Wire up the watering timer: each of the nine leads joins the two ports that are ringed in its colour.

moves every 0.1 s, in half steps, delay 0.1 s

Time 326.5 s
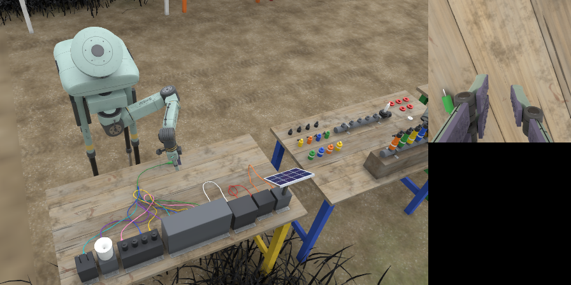C545 R470872576519598506512503401026e456821660

R441506585505444504500
R453506564503456504500
R468502542502470501500
R482502523502484501500
hold
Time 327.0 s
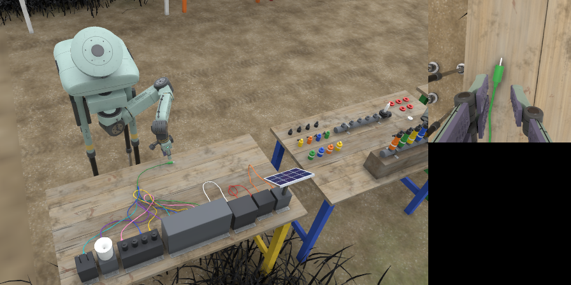C545 R458873594514598514551505414026e446818675

hold
hold
R500522504502516501500
R499548506502530501500
R499564506499530502500e500542518
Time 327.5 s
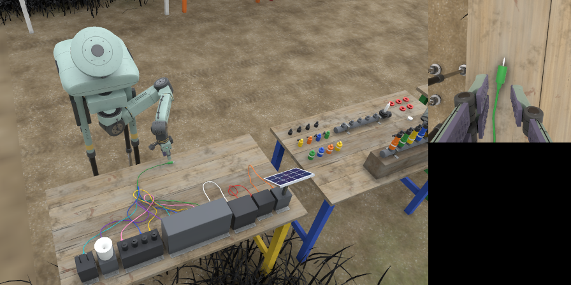C545 R457876594514598514544507411026e445819676

R499566506500524500500e498536517
R501552503500514500500e502528510
R500536500e503516504
R500518500e502508501
hold
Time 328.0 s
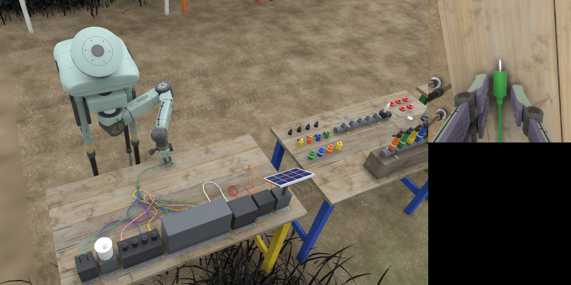C545 R457890595515598512531507405026e446827678

R500502500
hold
R500502500500500500474
hold
hold
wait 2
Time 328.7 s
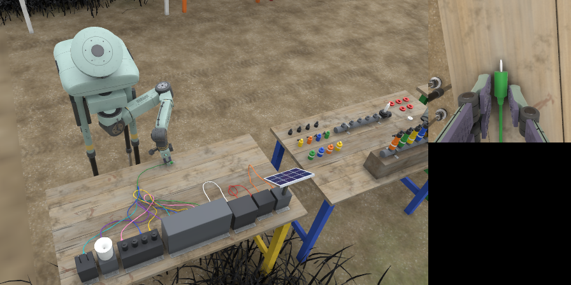C545 R457890596515598512531507405016e446828679

hold
hold
hold
R500496500
R501478498
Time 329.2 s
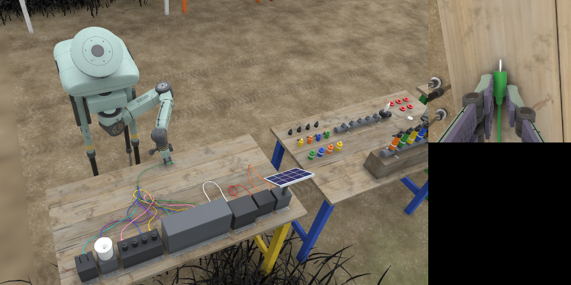C545 R457890595515598512531507405014e446828678

R500454496
R494430479500504500500
R489418454500508500500e518452458
R480440423500514500500e538454427
R472464397500520500500e550462402
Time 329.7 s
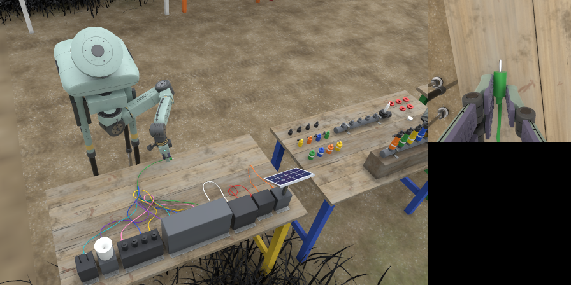C545 R456876590516598511528506404013e447821674

R459482387498522499500e550472389
R445490389498524499500e543476385
R429494403497524501500e531478395
R415494414497522501500
R407494426497522501500
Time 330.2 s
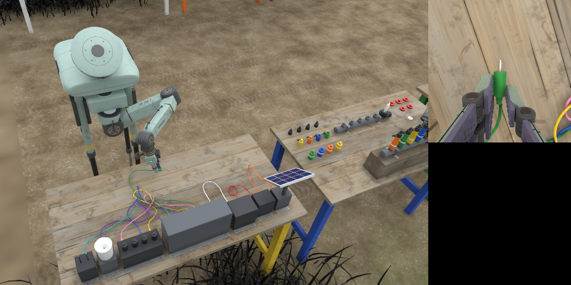C545 R442870562518598507508506400013e459812644

R401492429497524501500e513498391
R404492427497524501500e511512381
R411494419497528501500
R435494406497534501500
R457492392497538501500
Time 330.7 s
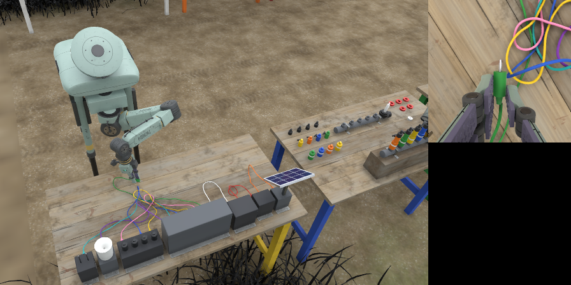C545 R416868542519598502485505401013e460811612

R480492381497540501500
R496494376496544500500e480516417
R508500379496552500500e482522431
R513506382494562499500e486528442
R521522397493568501500e497542461
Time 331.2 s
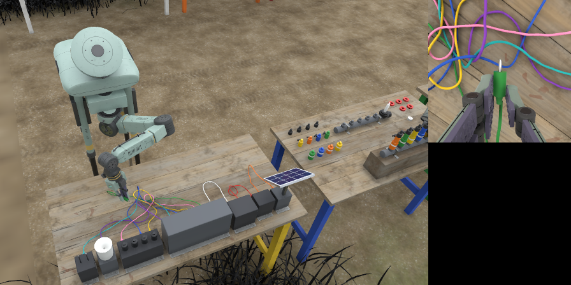C545 R410867511517598493447503415013e454814586

R530536419495568502500e506548478
R539544424495558502500
R542548427496542500500
R535540442498522499500
R525528459
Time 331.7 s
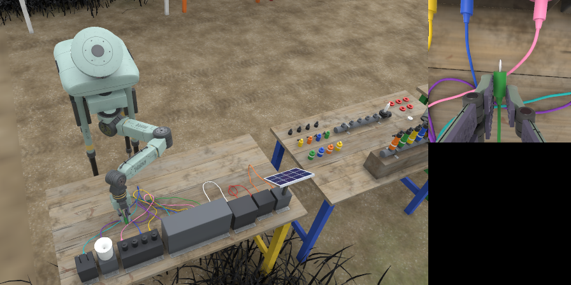C545 R417876487509598483411500455013e453826577

R516514481
hold
hold
hold
hold
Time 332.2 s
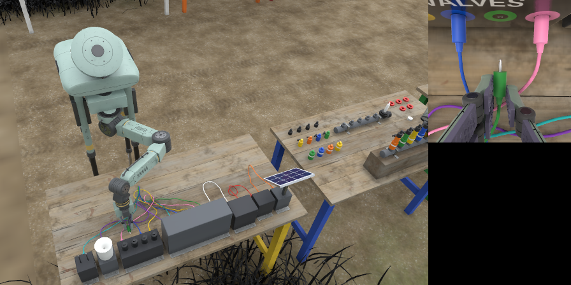C545 R420880482508598482409500458013e452829574

hold
hold
R503500499
hold
R500500500
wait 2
R508500484e494498490
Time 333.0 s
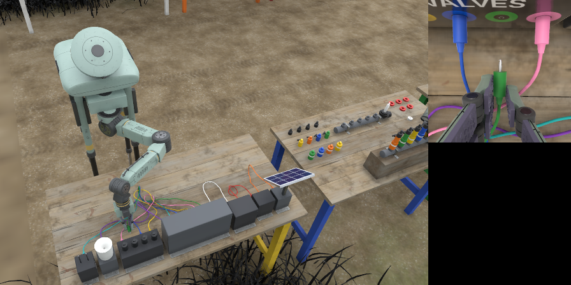C545 R420880482508598482409500458013e452829574

R517500466502498501500e485496477
R516500463
R511502472
R511500478
R510500480
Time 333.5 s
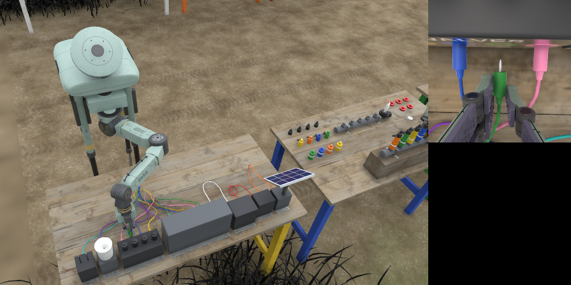C545 R423880474508598483410500457013e449829569

R508500484
R507500486
R506500487498500499500
R505500489496500498500
R506500487495500497500
